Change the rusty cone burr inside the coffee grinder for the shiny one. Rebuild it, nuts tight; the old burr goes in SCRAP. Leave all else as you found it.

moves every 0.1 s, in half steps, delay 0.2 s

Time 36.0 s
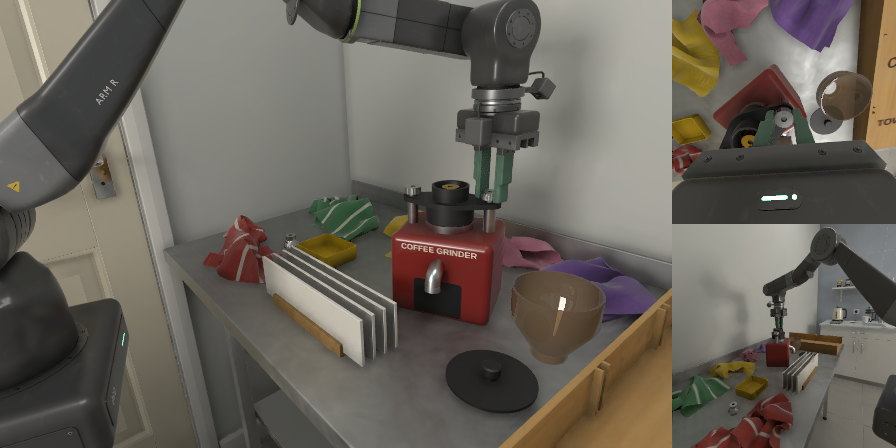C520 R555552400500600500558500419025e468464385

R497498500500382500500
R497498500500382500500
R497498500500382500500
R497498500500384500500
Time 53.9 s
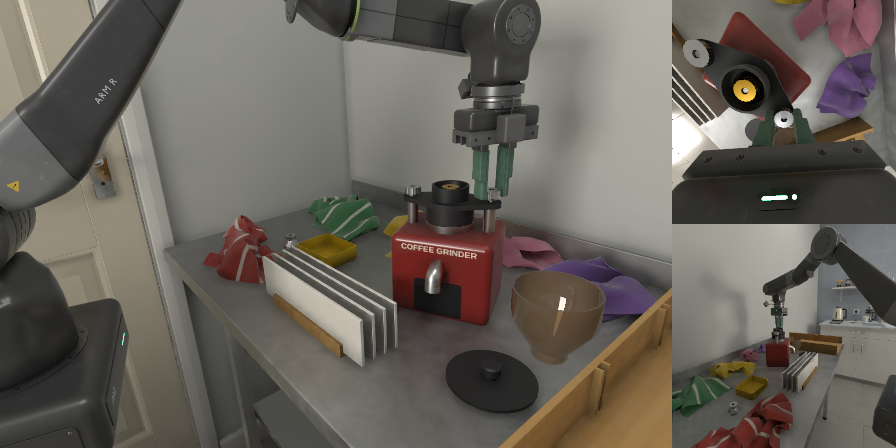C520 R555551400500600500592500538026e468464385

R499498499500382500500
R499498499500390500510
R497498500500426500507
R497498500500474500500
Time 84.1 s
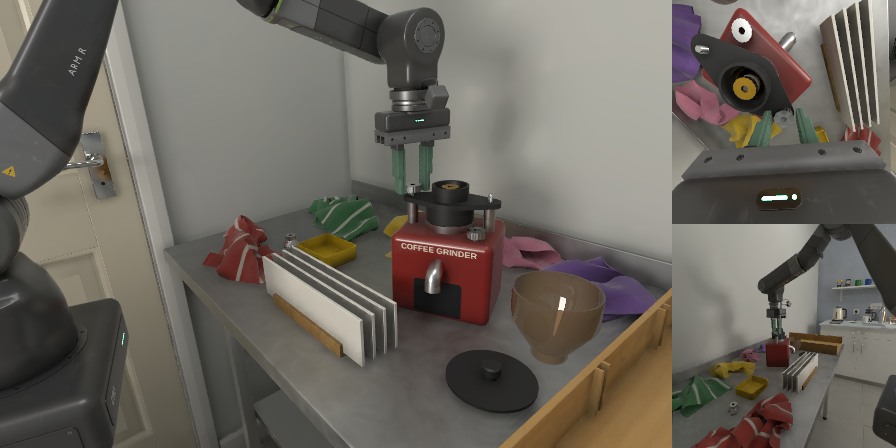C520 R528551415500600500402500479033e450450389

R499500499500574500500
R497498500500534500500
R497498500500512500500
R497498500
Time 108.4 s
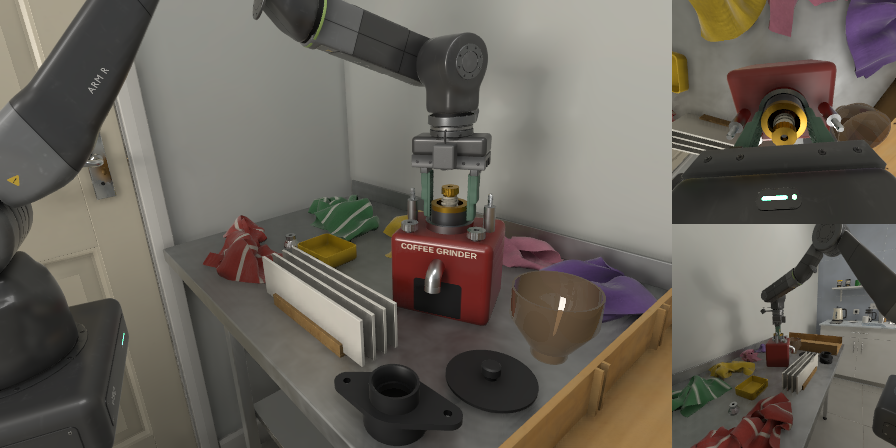C520 R542561407500600500588500452058e461459388

R499444499
R500442500
R497444500
R493444501
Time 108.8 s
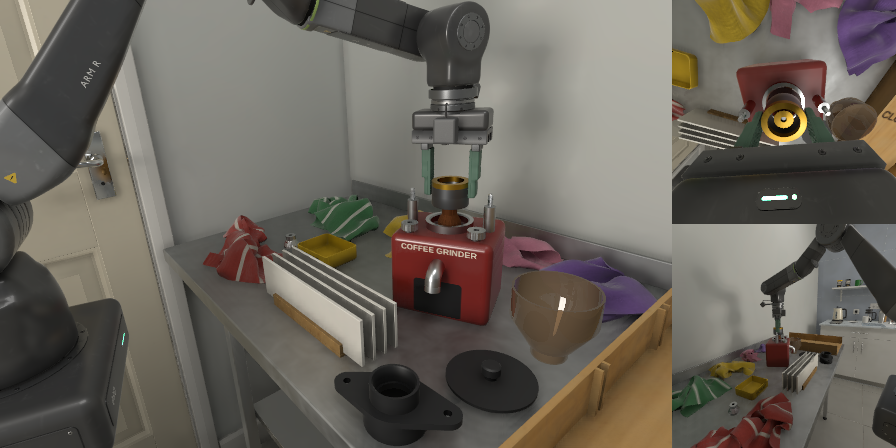C520 R542550407500600500588500452058e459456387

R487446504
R465464516
R441484528
R419498537
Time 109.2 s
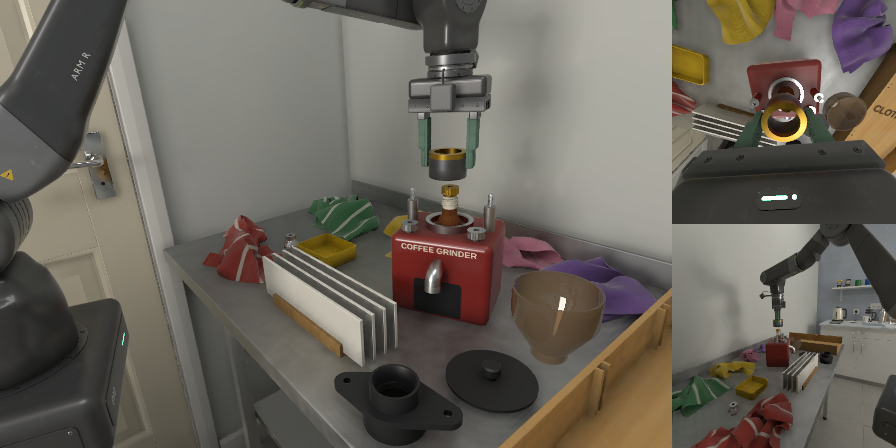C520 R540539408500600500588500452058e455452386

R408506542
R406518543
R411530542
R419546537
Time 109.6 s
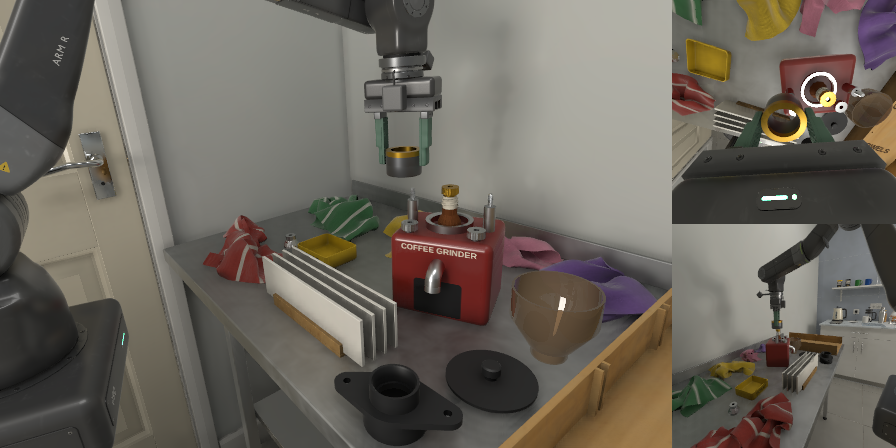C520 R522540417501600500588499452058e443445387

R429560533
R444576525
R458588517
R476594509
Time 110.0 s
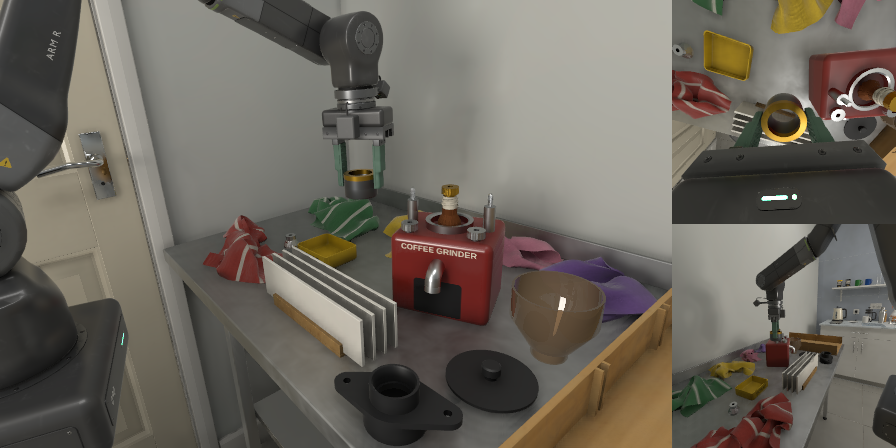C520 R505552425501600500588499452058e436442390

R487596504
R494600500
R496598498
R499586499
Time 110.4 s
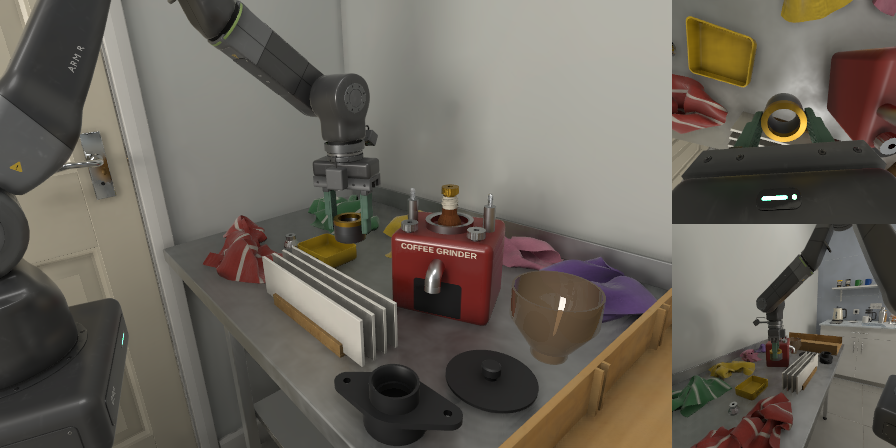C520 R501574427500600500588500452058e441448398

R499572499
R497548497
R497524497
R499506499
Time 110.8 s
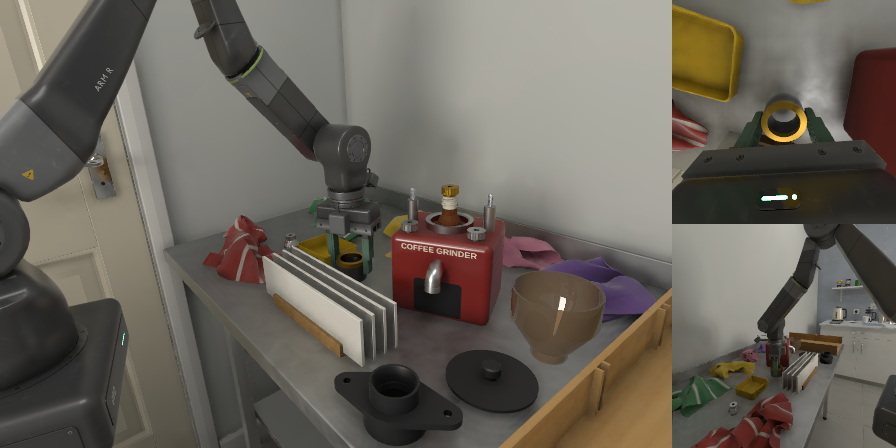C520 R501593427500600500588500452058e450458405

hold
hold
R499498499500500500512
hold
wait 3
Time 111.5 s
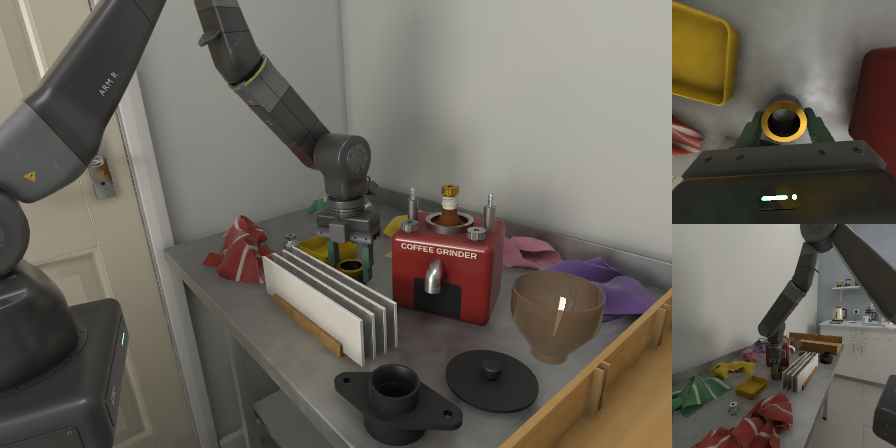C520 R501596427500600500588500452058e452461407

hold
R499494499
R499474499
R499450499
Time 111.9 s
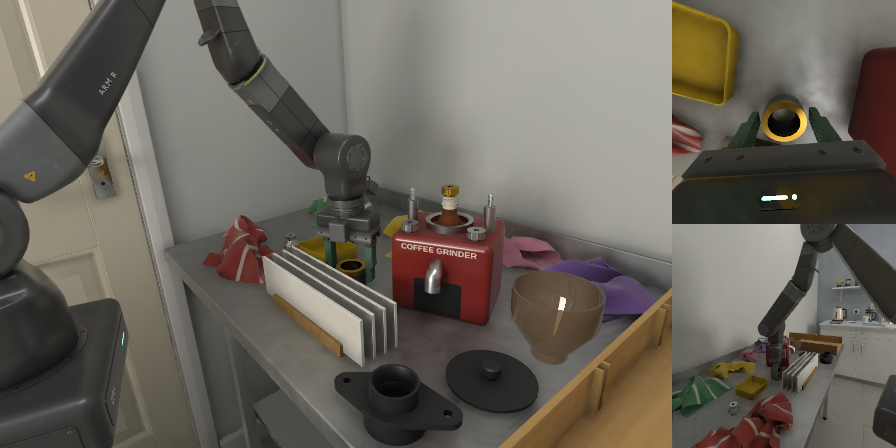C520 R501596427500600500588500452070e451461407

R500424497500504500500
R504406496500510500500
R510398493500524500500
R517400489500542500465
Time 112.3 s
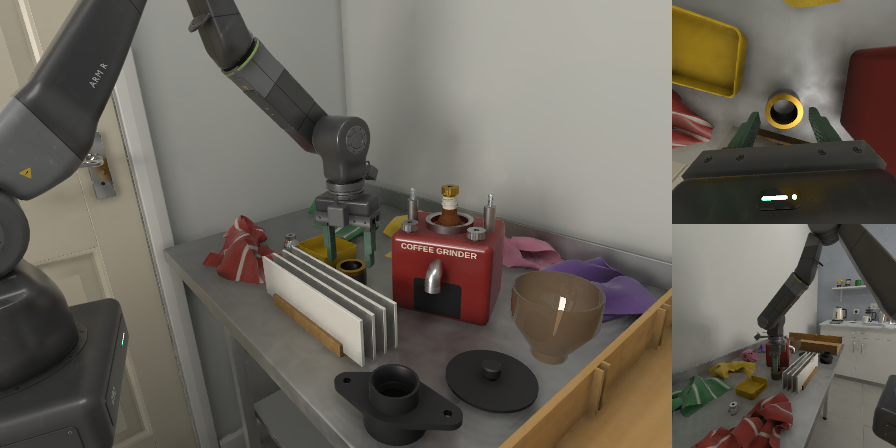C520 R501586427500600500587500451070e447455403

R529410484500568500500
R536422480501588501500
R540442479501598501500
R543458476500604500500
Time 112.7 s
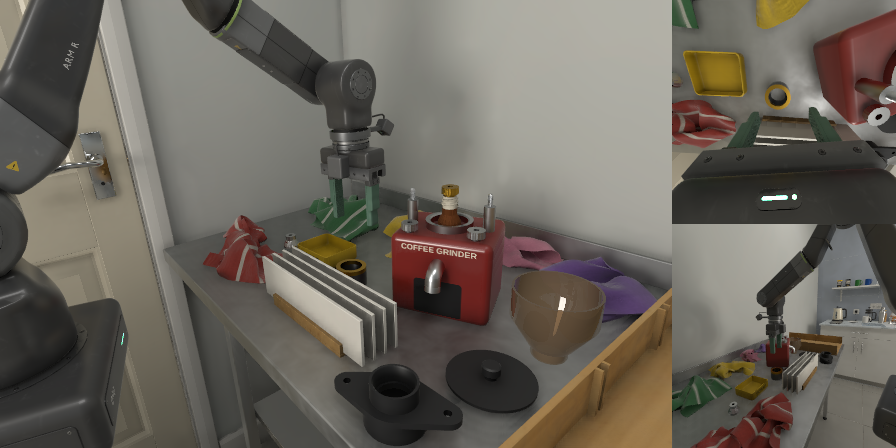C520 R505564425501600500566500425070e440446395

R543470476500604500500
R542472477500604500500
R542472477500604500500
R543472479500604500500
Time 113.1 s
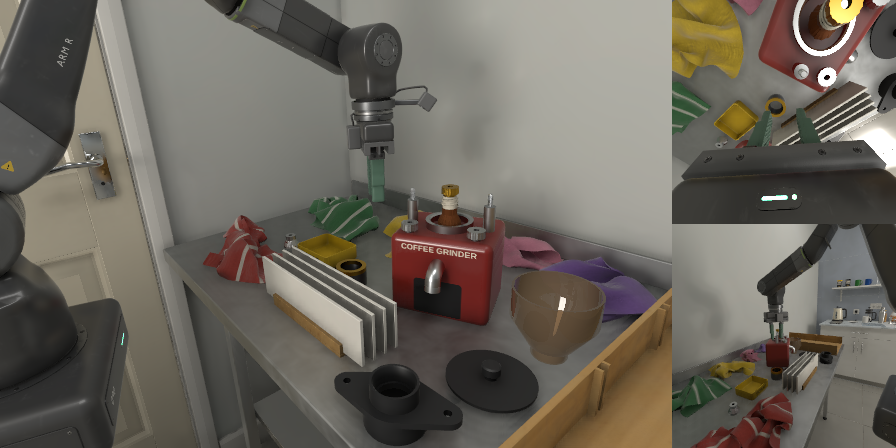C520 R515554420500600500496500400035e442446390

R545472478500606500500
R542472477500606500500
R542472477499604499500
R542472477499604499500
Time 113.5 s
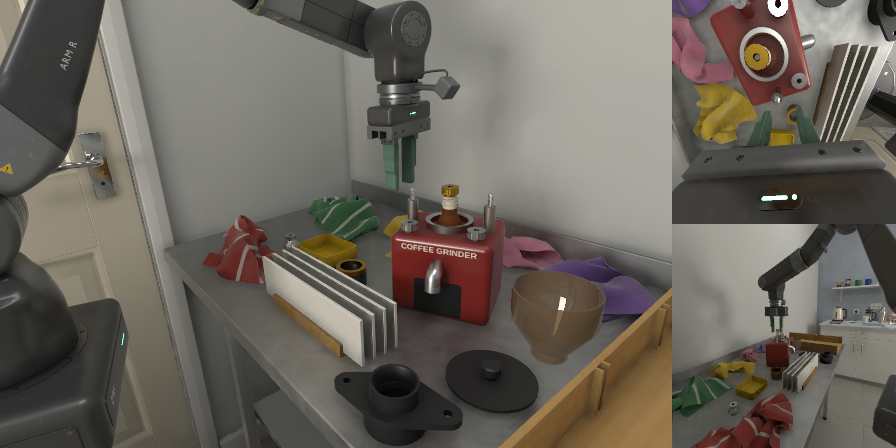C520 R524548416500600500425500434035e446447388

R542472477500604500500
R542474477500602500500
R539484480500592500500
R532496484501576499500
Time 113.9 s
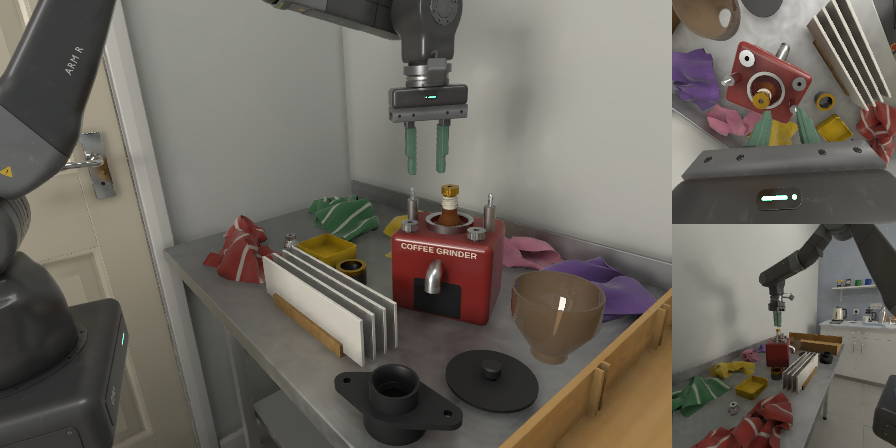C520 R534542411499600500400499507035e451450387

R519518491500550497500
R509532495499524499500
R500526497500508500500
R499508499500502500500
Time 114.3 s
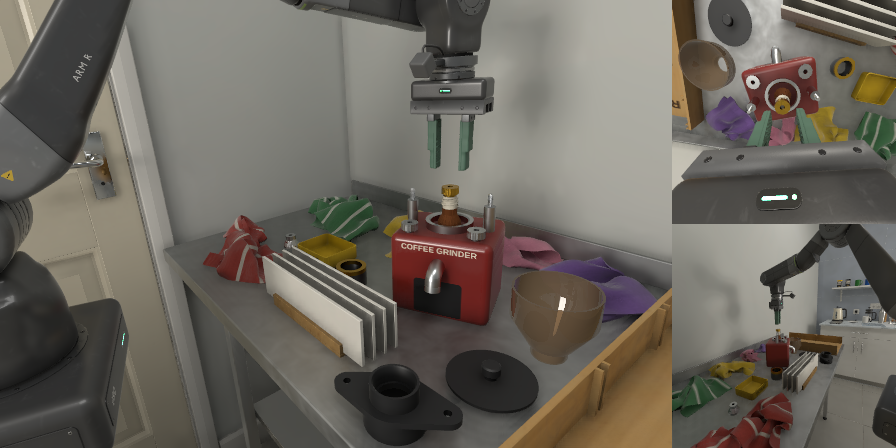C520 R541542408500600500420500560035e456453386

hold
hold
R497510500
R497522500
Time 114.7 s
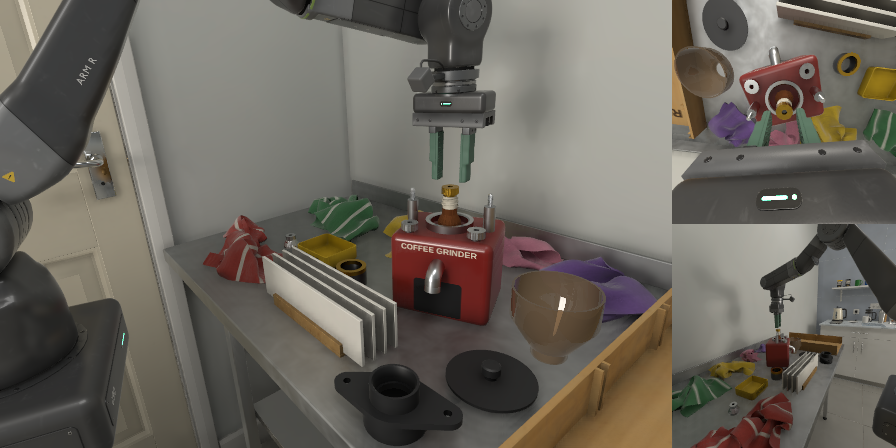C520 R542545407500600500422500563035e457454386

R499526499
R499524499
R499514499
hold
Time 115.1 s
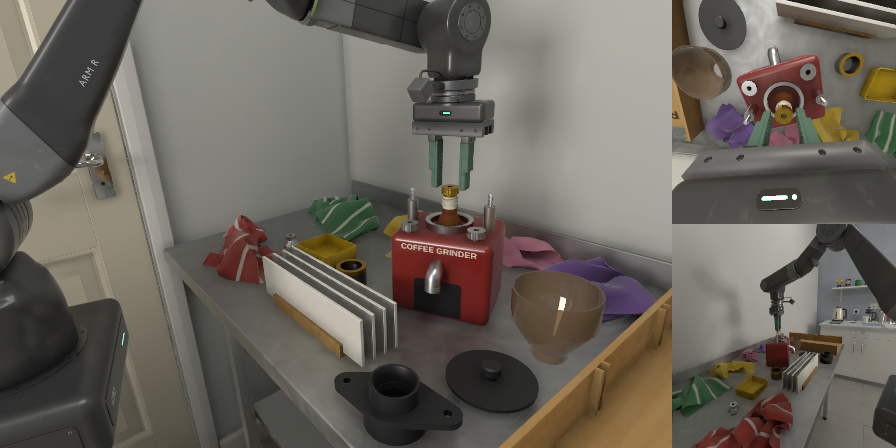C520 R542549407500600500422500563035e458456387

hold
R497498500501500499481
hold
hold
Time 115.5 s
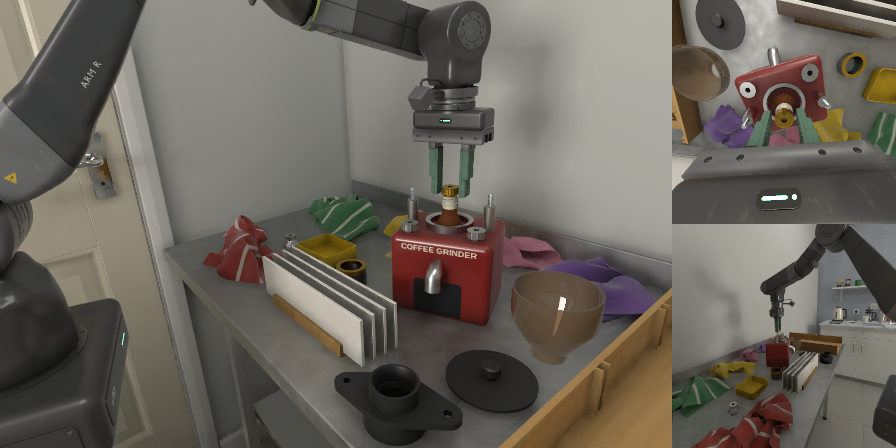C520 R542551407500600500422500563035e459456387

hold
hold
hold
hold
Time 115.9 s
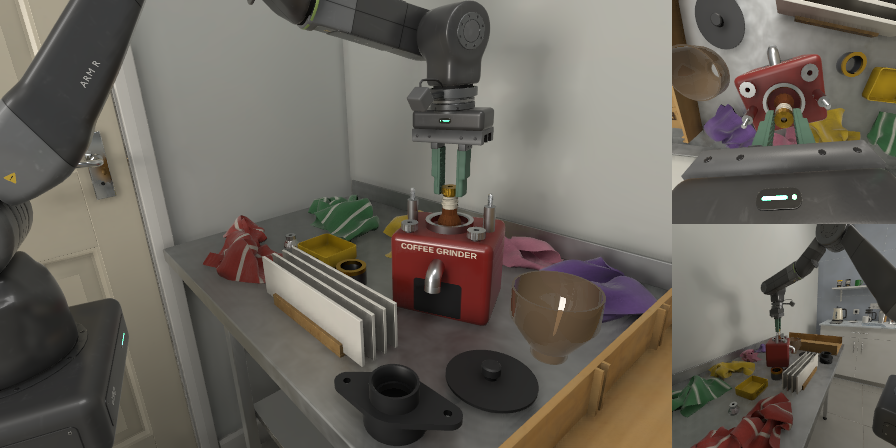C520 R542551407500600500422500563025e459456387

hold
R499498499500450500500
R499498499500400500500
R499498499500384500500
R497498500500384500500
R497498500500382500500
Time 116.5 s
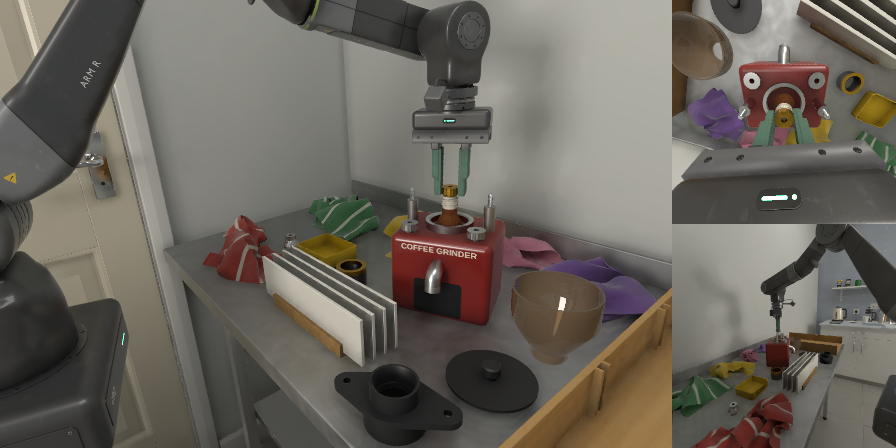C520 R542551407500600500405500530025e459456387

R497498500500382500500
R497498500500382500500
R497498500500382500500
R497498500500382500500
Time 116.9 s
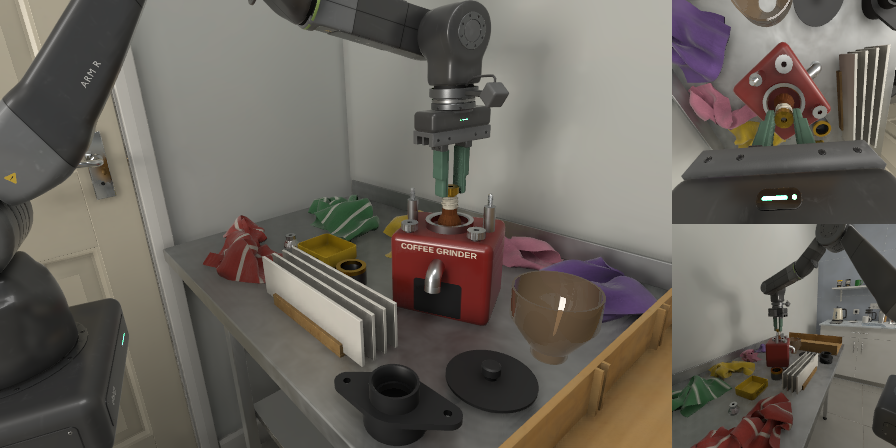C520 R542551407500600500416500445025e459456387

R497498500500382500500
R497498500500382500500
R497498500500382500500
R497498500500382500500
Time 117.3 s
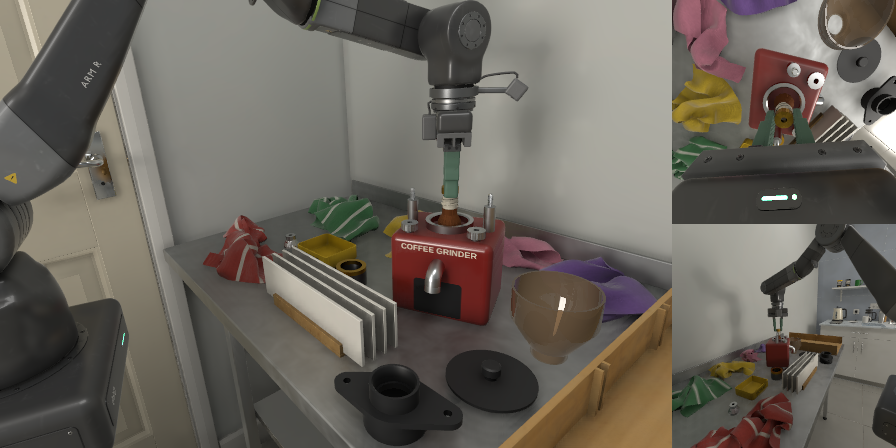C520 R542551407500600500491500400025e459456387

R499498499500382500500
R499498499500382500500
R499498499500382500500
R499498499500382500500
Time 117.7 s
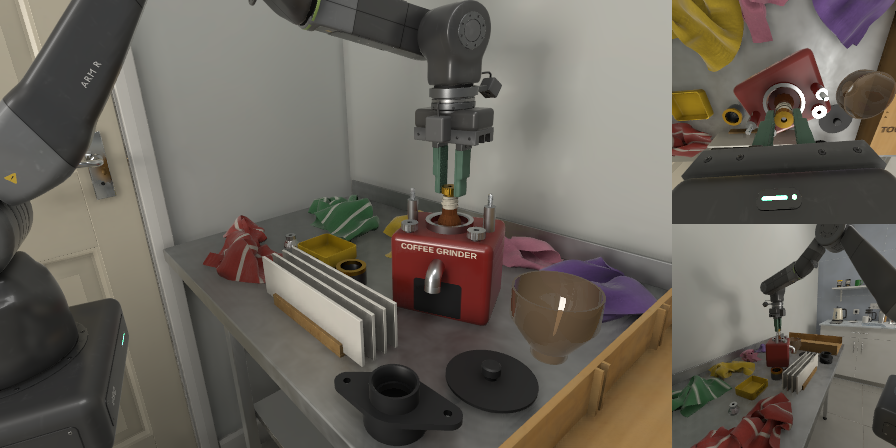C520 R542551408500600500572500431025e459456387

R499498499500382500500
R499498499500382500500
R499498499500382500500
R499498499500384500500
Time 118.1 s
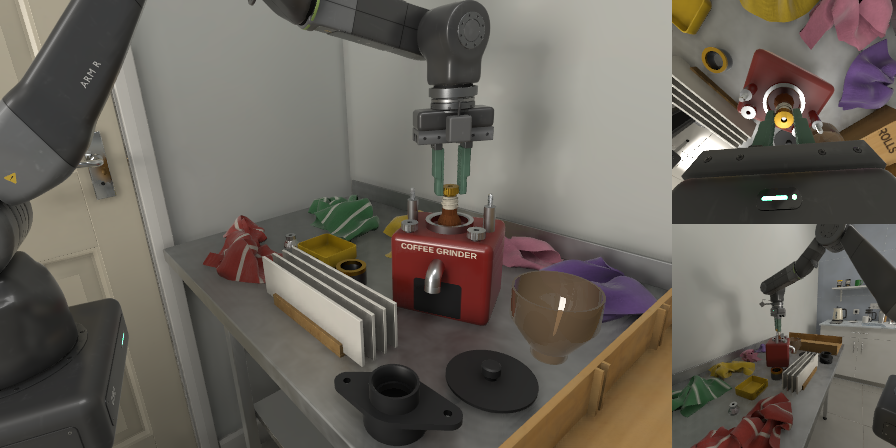C520 R542551408500600500599500513025e459456387

R499498499500384500500
R499498499500382500500
R499498499500388500510
R499498499500426500508
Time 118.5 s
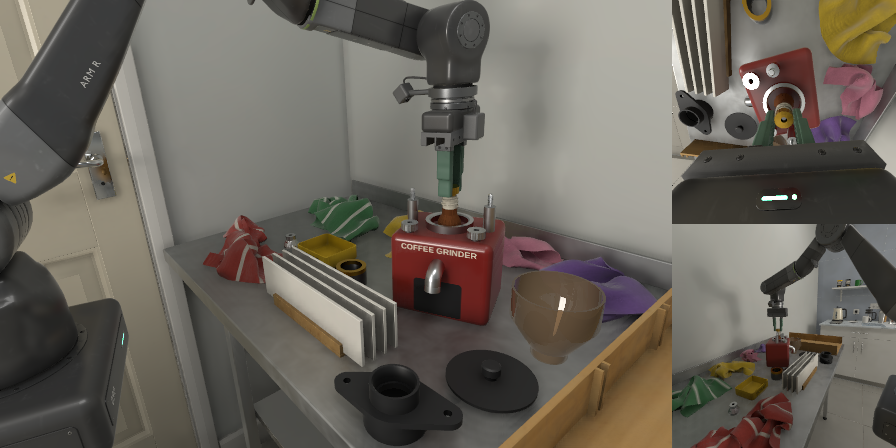C520 R542551407500600500552500585025e459456387

R499498499500474500500
R499498499500538500500
R499498499500592500500
R497498500500614500500
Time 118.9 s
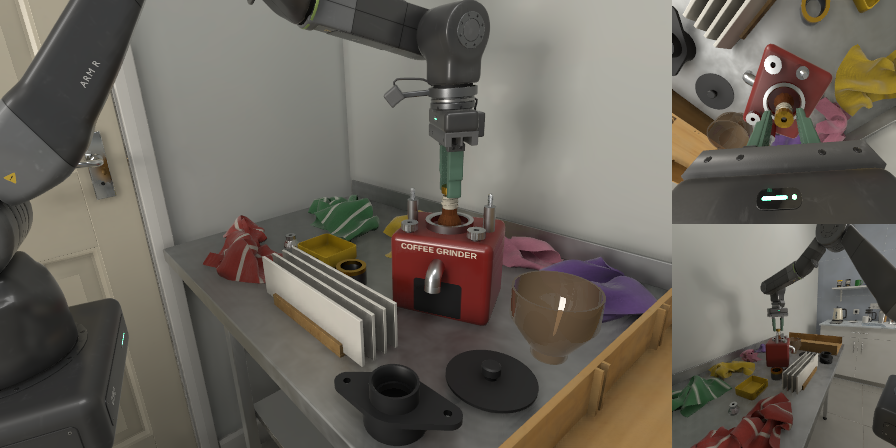C520 R542551407500600500500500600035e459456387

R497498500500618500500
R497500500500618500500
R499500499500618500500
R499498499500618500500
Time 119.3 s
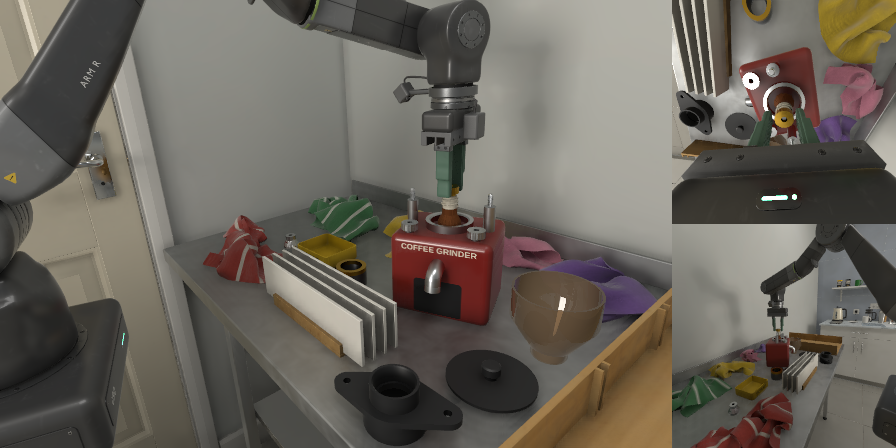C520 R542551407500600500570500571033e459456387

R499498499500618500500
R497498500500618500500
R497498500500618500500
R499498499500616500500
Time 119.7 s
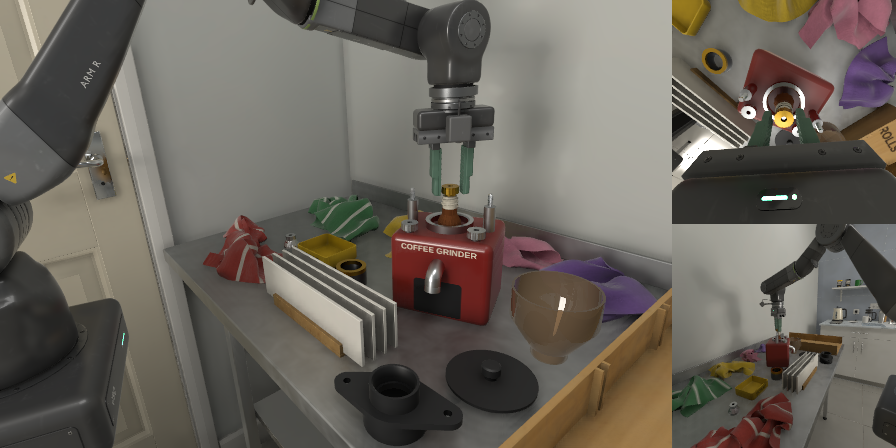C520 R542551407500600500599500489033e459456387

R499498499500616500500
R499498499500618500500
R499498501500618500500
R497500500500618500500
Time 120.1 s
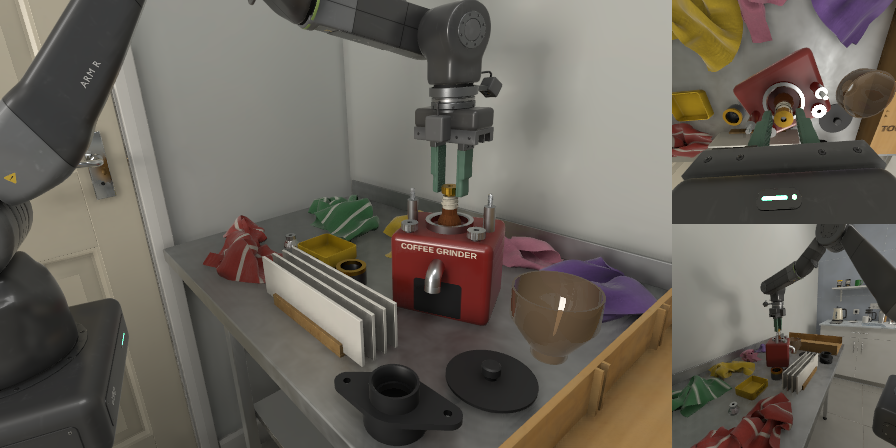C520 R542551407500600500554500416033e459456387

R497500500500618500500
R499498499501618499500
R499498499501618499500
R499498499500618500500
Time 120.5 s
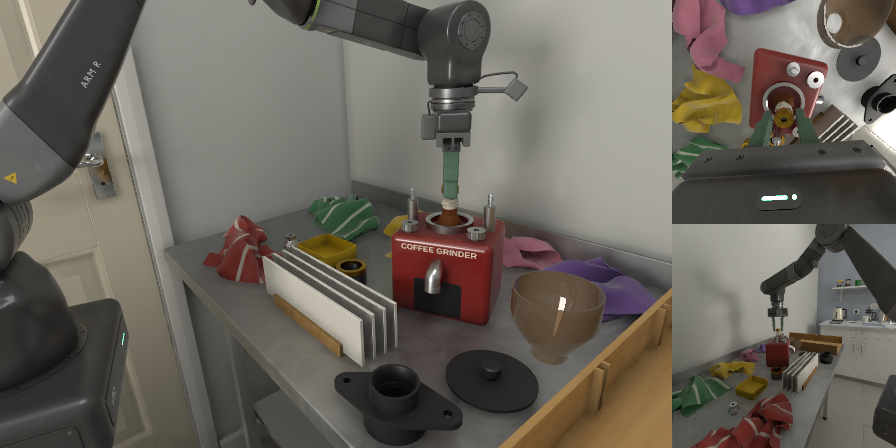C520 R542551407499600500468500405033e459456387

R499498499500618500500
R497498500500616500500
R497498500500616500500
R500498500500618500500
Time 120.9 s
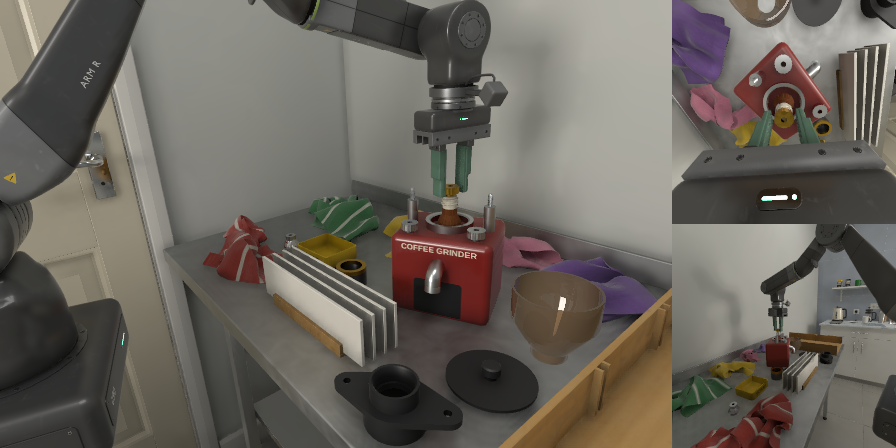C520 R542551407500600500406500466033e459456387

R499500499500612500483
R499500499500574500500
R497498500500534500500
hold
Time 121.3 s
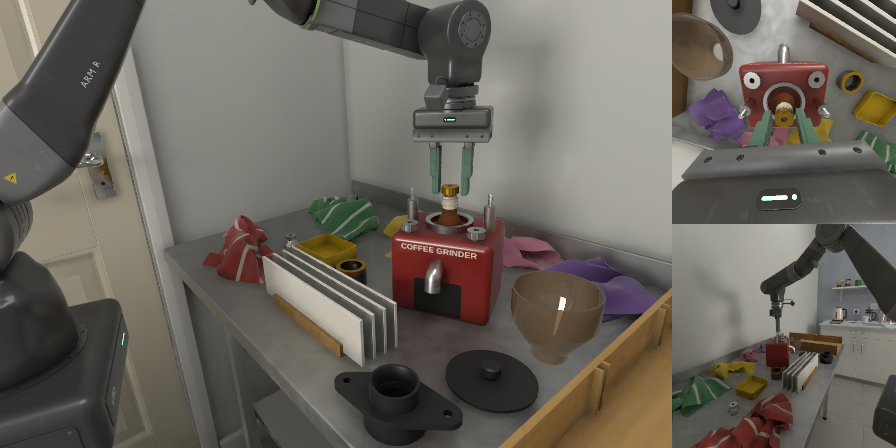C520 R542551407500600500414500550033e459456387

hold
hold
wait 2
R499498499500450500500
R499498499500400500500
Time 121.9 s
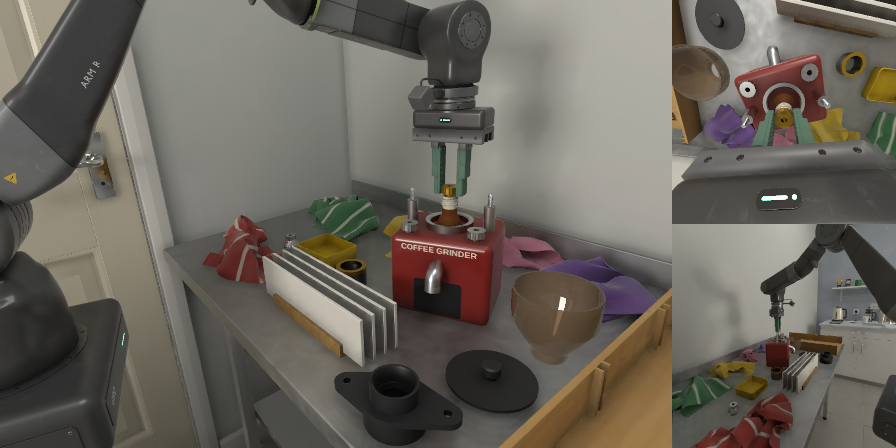C520 R542551407500600500422500563026e459456387

R499498499500384500500
R499498499500384500500
R499498499500382500500
R499498499500382500500
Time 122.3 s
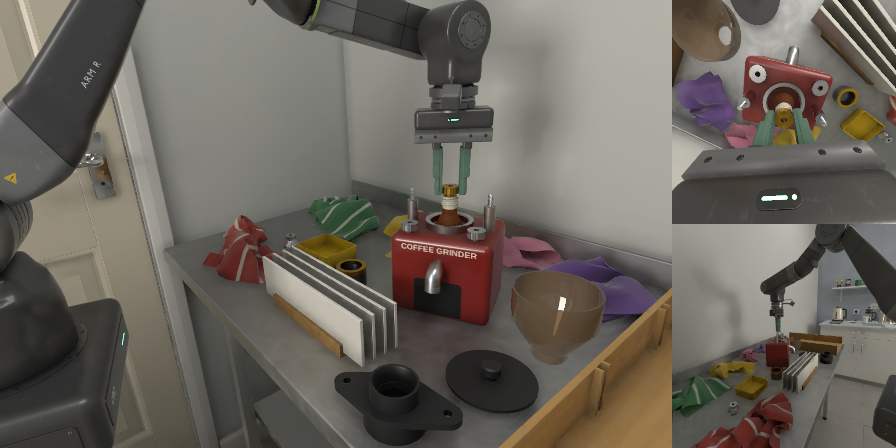C520 R542551407500600500400500509026e459456387

R499498499500382500500
R499498499500382500500
R499498499500382500500
R499498499500382500500
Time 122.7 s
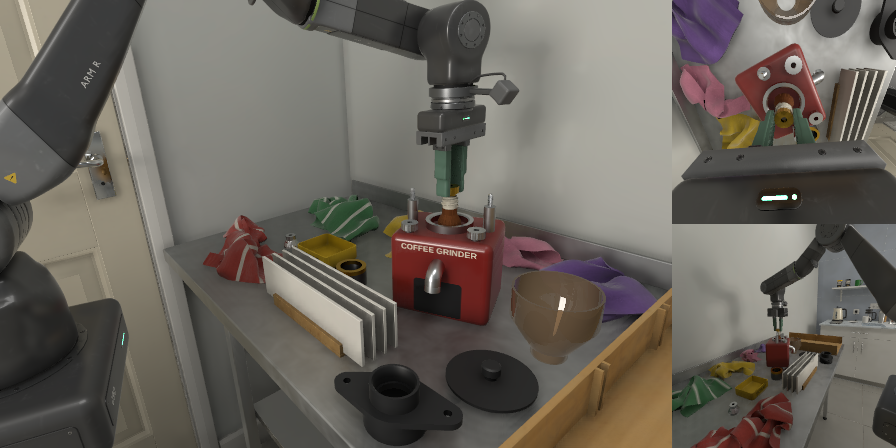C520 R542551407500600500431500428026e459456387

R499498499500382500500
R499498499500382500500
R499498499500382500500
R499498499500384500500
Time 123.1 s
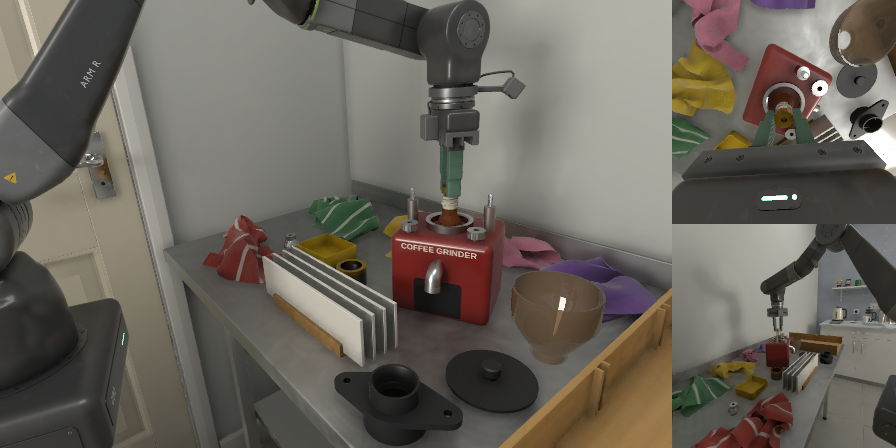C520 R542551407500600500514500401026e459456387

R499498499500384500500
R499498499500382500500
R499498499500382500500
R499498499500382500500
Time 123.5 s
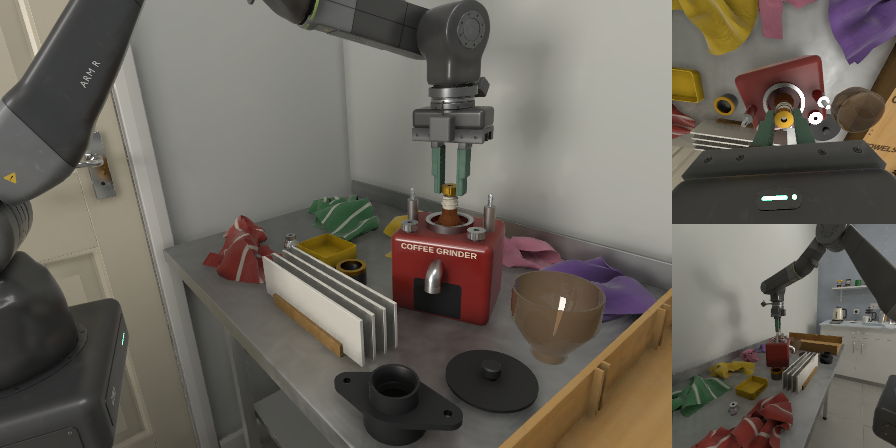C520 R542551407500600500585500448026e459456387

R499498499500382500500
R499498499500382500500
R499498499500382500500
R499498499500382500500
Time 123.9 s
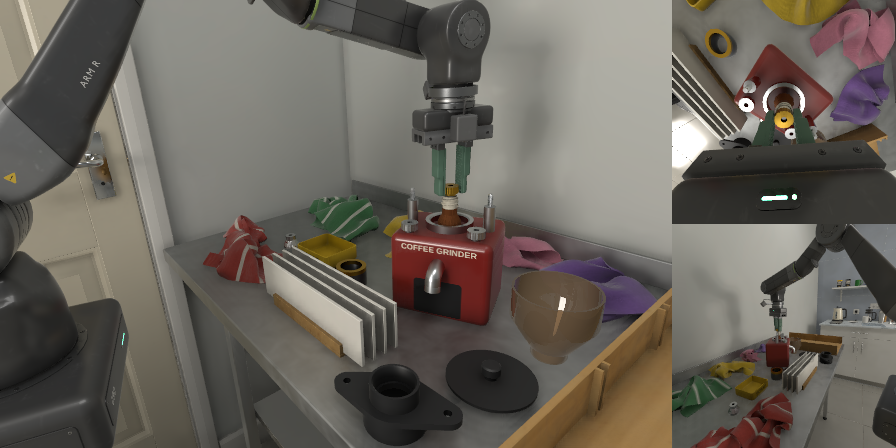C520 R542551407500600500594500535026e459456387

R499498499500382500500
R499498499499390499510
R499498499499426499507
R499498499500474500500
